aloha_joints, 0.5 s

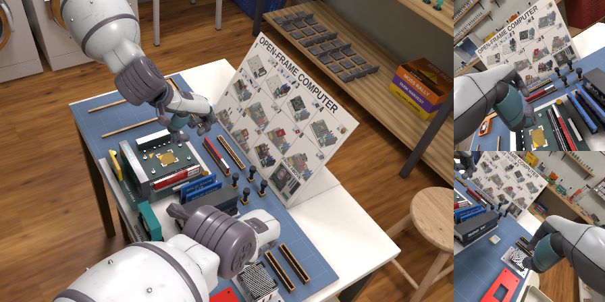R joints 134 70 -124 100 -95 38 -166, 751 -429 183, 0 0 -100, 95 32 0, 10, tips 21 36 154, 24 79 154, 9 54 93. L joints 122 20 -115 97 52 -69 102, 788 -44 130, 3 0 -100, -98 -17 -3, 11, tips 24 -35 134, 26 -78 135, 8 -54 93. Torso joints 470. Camera 501 -738 926, 33 58 -75, 91 -41 8
[2.122, 0.343, -2.007, 1.696, 0.916, -1.200, 1.772, 0.09, 0.024, -0.035, 0.134, 0.026, -0.078, 0.135, 0.008, -0.054, 0.093, 2.342, 1.216, -2.159, 1.741, -1.655, 0.663, -2.889, 0.08, 0.021, 0.036, 0.154, 0.024, 0.079, 0.154, 0.009, 0.054, 0.093, 0.470]

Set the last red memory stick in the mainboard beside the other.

[2.073, 0.276, -2.012, 1.499, 0.917, -1.140, 1.708, 0.07, 0.024, -0.038, 0.133, 0.026, -0.079, 0.135, 0.008, -0.054, 0.093, 2.342, 1.216, -2.159, 1.741, -1.654, 0.662, -2.890, 0.08, 0.021, 0.036, 0.154, 0.023, 0.078, 0.155, 0.009, 0.054, 0.092, 0.470]
